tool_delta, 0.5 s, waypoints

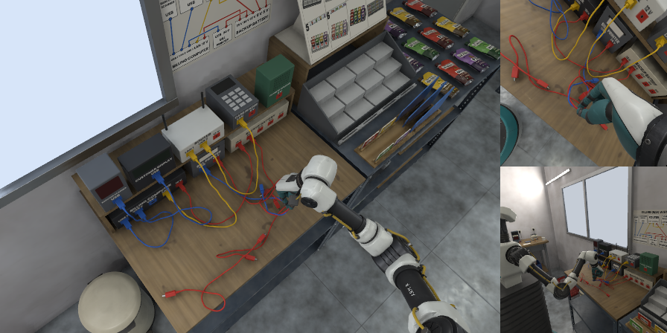R 170 1040 474, 19 95 -24, -76 30 58, 0, tips 16 42 124, 17 52 126, 6 45 63, -10 43 56, -22 42 51. Base. Camera 1967, 4 86 51, 100 -5 0

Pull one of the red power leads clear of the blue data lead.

R528518534500500500500t501521491i503480491m500500501r500500500l501499500 B500500500
